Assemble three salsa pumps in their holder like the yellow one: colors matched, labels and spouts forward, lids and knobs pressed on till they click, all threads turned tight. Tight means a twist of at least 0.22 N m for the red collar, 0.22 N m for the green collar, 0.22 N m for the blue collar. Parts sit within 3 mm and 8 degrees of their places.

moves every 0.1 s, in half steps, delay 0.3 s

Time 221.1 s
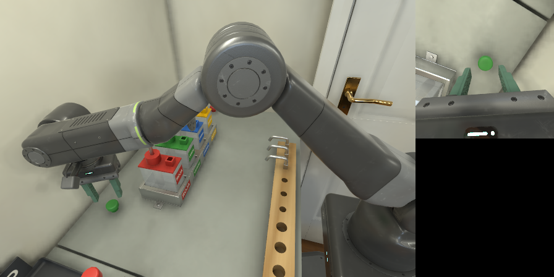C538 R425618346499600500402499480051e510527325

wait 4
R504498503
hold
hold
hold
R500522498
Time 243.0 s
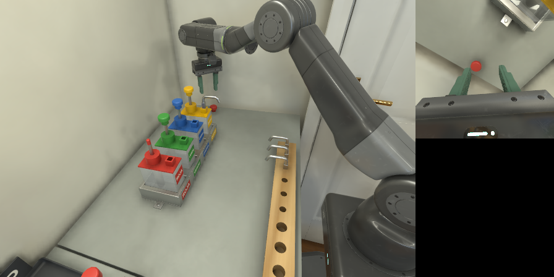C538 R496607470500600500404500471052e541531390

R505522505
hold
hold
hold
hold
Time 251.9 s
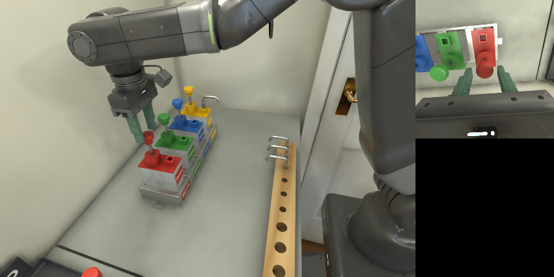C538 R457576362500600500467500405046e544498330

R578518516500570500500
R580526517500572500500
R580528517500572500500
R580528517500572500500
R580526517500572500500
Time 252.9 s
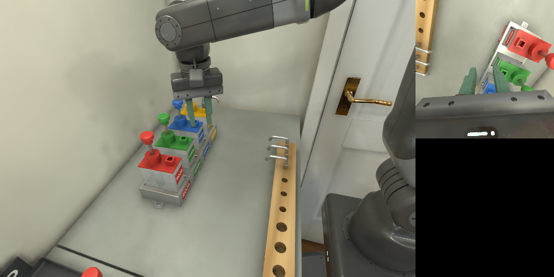C538 R495579370501600500400501496030e572487328

R580528517500572500500
R580528517500572500500
R578528516500572500500
R576528516500570498500
R578528516500570498500
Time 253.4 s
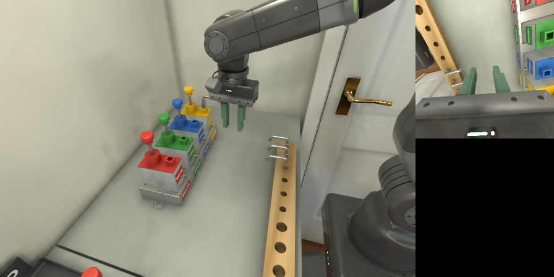C538 R518588375500600500423500564030e584485326

R578528516500572500500
R578528516500572500500
R576528516500570498500
R576530516502570498500
R572536515502566498500
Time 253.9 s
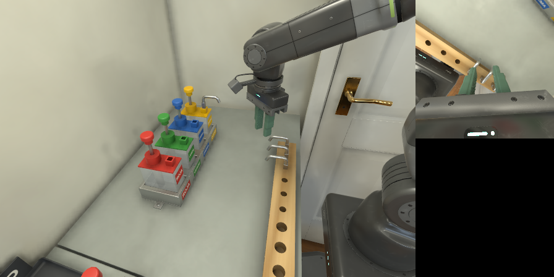C538 R537595379500600499473501596030e591484324

R555538510500550500500
R533536506500530500500
R514524502500514498500
R504508501
hold
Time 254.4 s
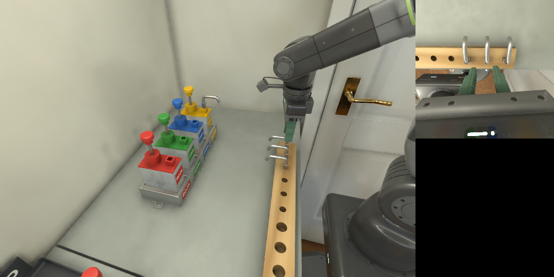C538 R555604382500600499528501596030e592484325

hold
hold
hold
R498500498
R496502497
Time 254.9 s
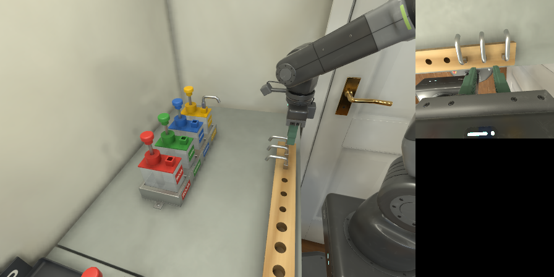C538 R556606383501600499531500595030e591484325

hold
R500500500
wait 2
R500522500502500502500
R498544500
R498558500
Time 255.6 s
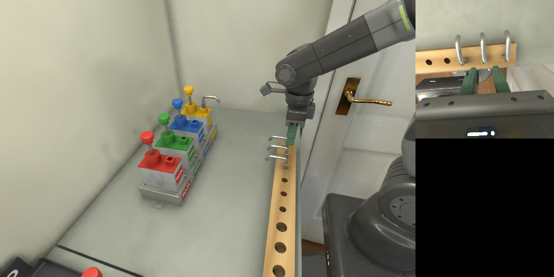C538 R556606382501600499531500595030e591484326

R500560500
R500552500
R500536500
R500516498
R500504498
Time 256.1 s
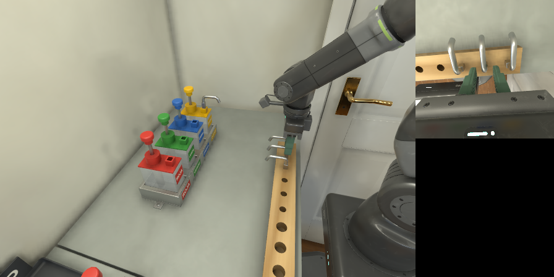C538 R555620383500600500531500595030e581486335

hold
hold
R500498500500500500470
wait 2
R500500498
hold
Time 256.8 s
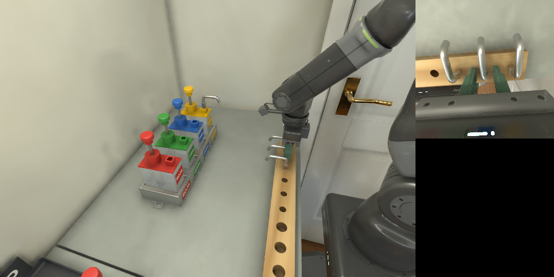C538 R555622383500600500531500595030e579487337

hold
R500488498
R500466498
R500438500
R498412500500498500500
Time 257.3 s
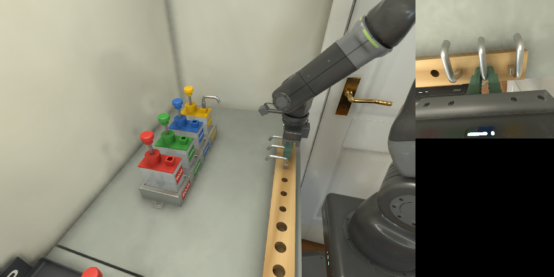C538 R555622383500600500531500595011e580486336

R487404502500484500500
R468412506500460500500
R453432512500442498500
R445454514500432498500
R443472514498430500500
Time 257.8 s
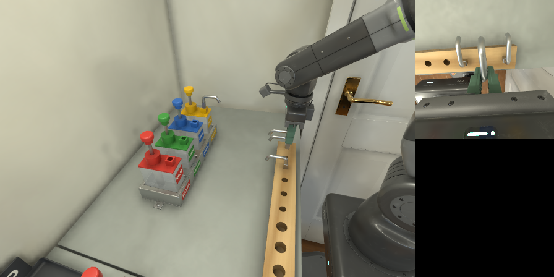C538 R552600383499600500518500598011e593484324

R443480512498430500500
R443480514500430500500
R443480514500430500500
R445482514500430500500
R445482512500430500500
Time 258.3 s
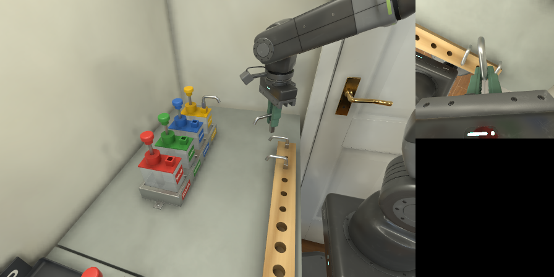C538 R537591387501600500455500589011e588484327

R445480512498430500500
R445480512498428500500
R445480512498428500500
R445480512498430502500
R443482514498430502500
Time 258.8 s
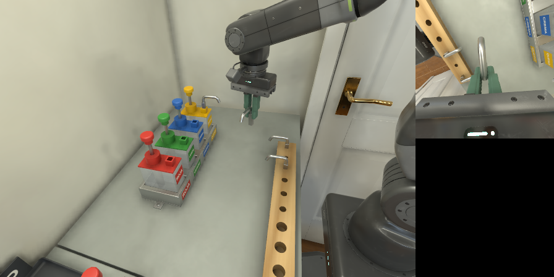C538 R522586391501600499410502543011e579486332

R445480514500430500500
R445480512500430500500
R445480512498430500500
R445480512498430500500
R445480512498430500500
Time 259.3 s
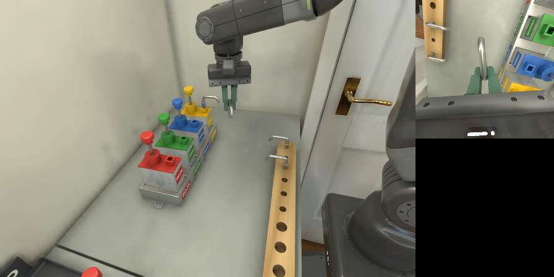C538 R508582395502600499401502485011e569489337

R445482512498428502500
R445486512498428502500
R449498513498432500500
R451518511498438500500
R462536507500452502500
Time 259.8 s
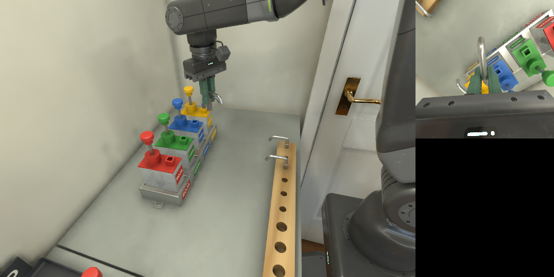C538 R491577399503600498436501423011e558494342

R481544503500474502500
R498534500500490500500
R502514500
R502502498
hold
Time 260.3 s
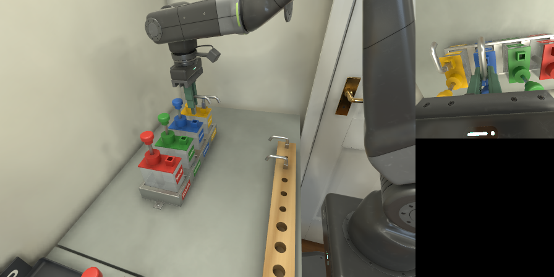C538 R483584401503600498466500406011e549498346

hold
hold
hold
R504498499
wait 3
R498510498
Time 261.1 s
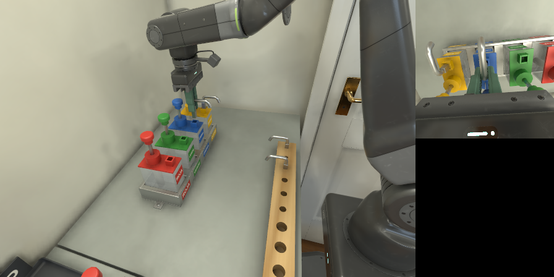C538 R484585401504600499467500406011e550498346

R498522498502498502500
R498526498
R500518498
hold
R502502498
R502498498
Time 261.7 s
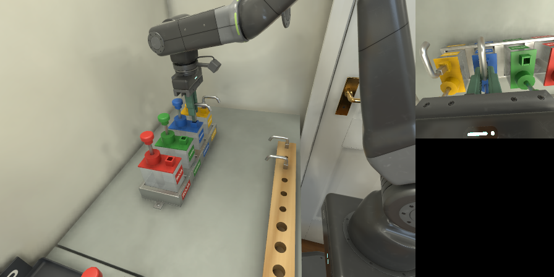C538 R483590401503600499468500405011e548499347

hold
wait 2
R500506498
R500512498
R500516500500498500500
R500512502500496500500
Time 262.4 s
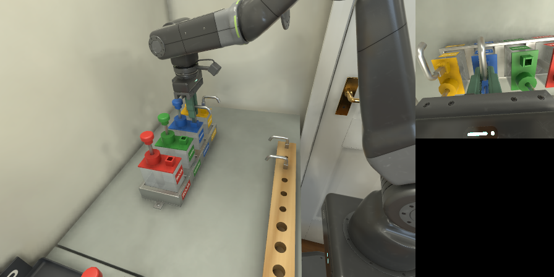C538 R483591401503600499468500405011e548499347

R500508500
hold
hold
R500498498500500500500
hold
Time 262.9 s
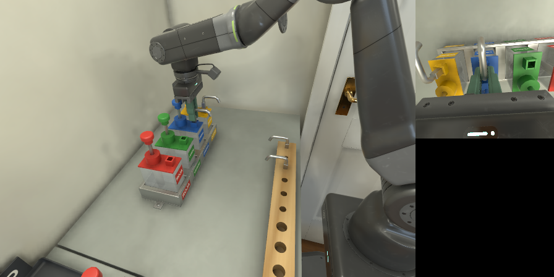C538 R483594402503600499469500405011e547500347

hold
hold
R502498498
hold
hold
hold
R502498498500500500513
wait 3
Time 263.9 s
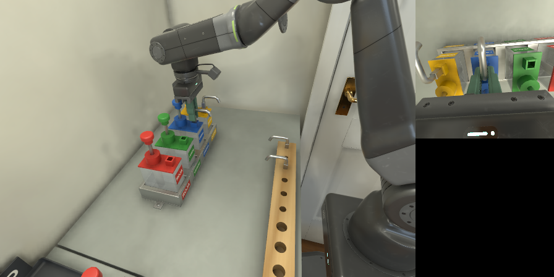C538 R483594401503600499469500405011e547500347

hold
hold
R500478500
R500454500
R500424498
R505408497502504500506
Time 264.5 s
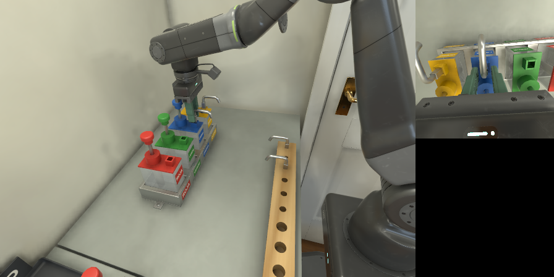C538 R483593401503600499469500405024e547500347

R521416498502524500500
R539438497502544500500
R552470495502558500500
R558496492502566500500
R560512493502568500500
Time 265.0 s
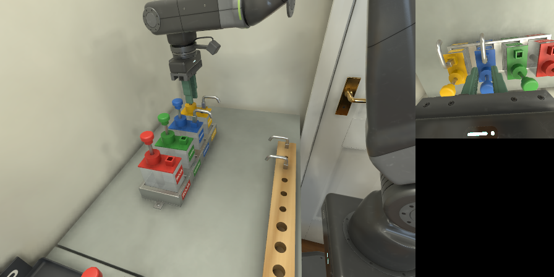C538 R487573401503600500454501411030e555495344

R560516495502570500500
R560520495502570500500
R560522493502570498500
R562522493502570498500
R562524493502570500500
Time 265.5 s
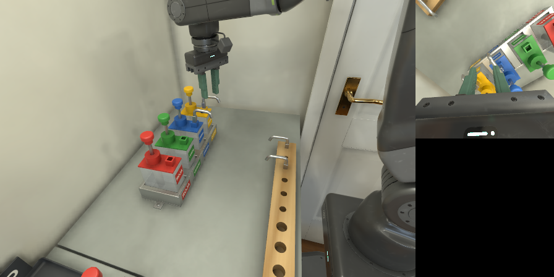C538 R500575400502600500413502450030e566490340

R560524493502570500500
R560526495502570500500
R560526495502568500500
R560526493502568500500
R560526493502570500500
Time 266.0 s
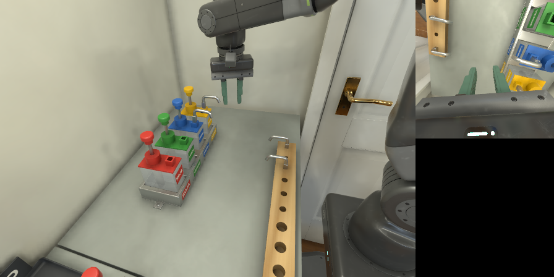C538 R518582398502600500402502520030e575487336

R560526495500570500500
R560528495500570500500
R558528494502570500500
R558528492502570500500
R560526493500570500500
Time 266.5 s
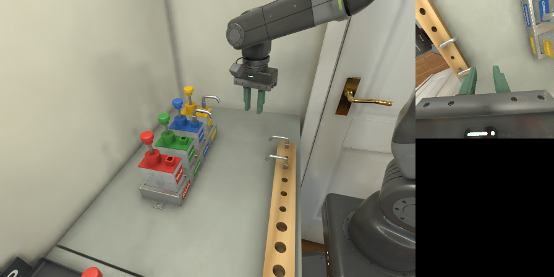C538 R532589397502600499429502570030e582486333

R560526493500570500500
R558528494502568500500
R556534494502568500500
R554536494500564500500
R541538495500548500500
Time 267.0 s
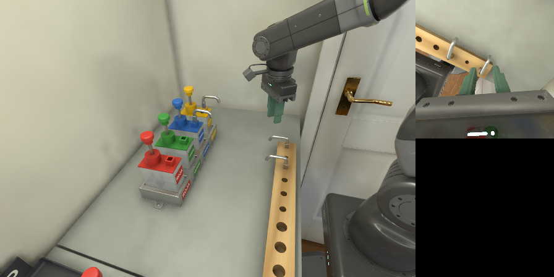C538 R550597395501600499493501600030e587485331

R525536496500530498500
R513522498500514498500
hold
hold
R498498498500500500500
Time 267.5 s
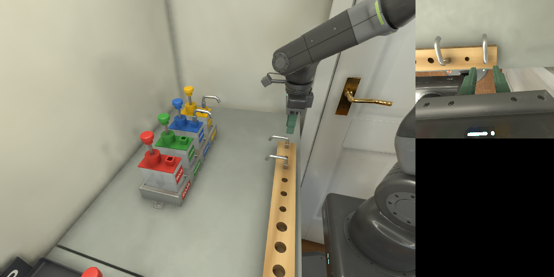C538 R559606394501600499531501595030e587485333

hold
R500504500
R500522500502500500500
R498542500502500502500
R498556500
R500560500
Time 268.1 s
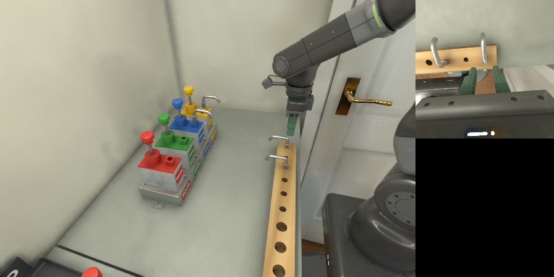C538 R559610394500600500531500595030e586485334

R500550500
R500534498
R500516498
hold
hold
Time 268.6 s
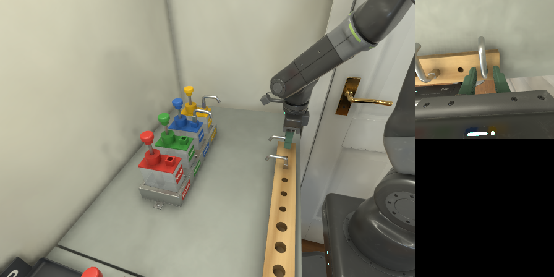C538 R559622394500600500531500595030e578488344

hold
hold
R498500500
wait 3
R500500498502500500470
hold
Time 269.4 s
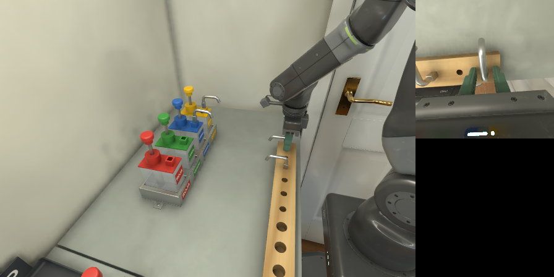C538 R559622395500600500531500595030e578488344

hold
hold
hold
hold
hold
hold
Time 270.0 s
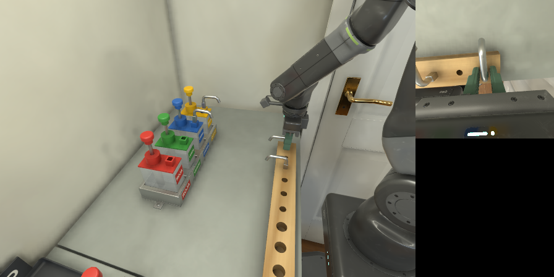C538 R559622395500600501531500595011e578488344

R500486498
R500464498
R498436498
R498410500500498500500
R487402496498484500500
R465410492498460500500
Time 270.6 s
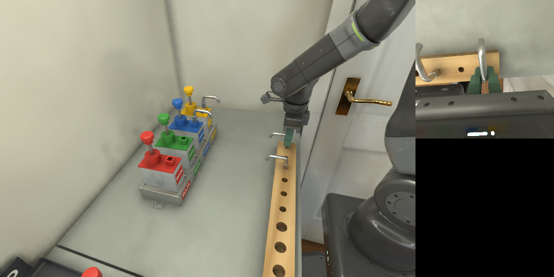C538 R559615395499600501531499595011e582486338

R445432488500442498500
R437458487500434498500
R435474486498430500500
R435480488498428500500
R435480488500428500500
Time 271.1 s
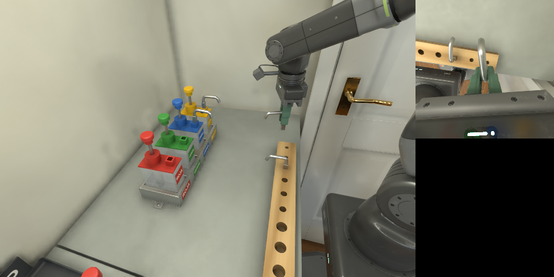C538 R547594392501600500487500599011e589484328

R435480486500430502500
R438482485498430502500
R437482487498428500500
R435480486500428500500
R435480486500430500500
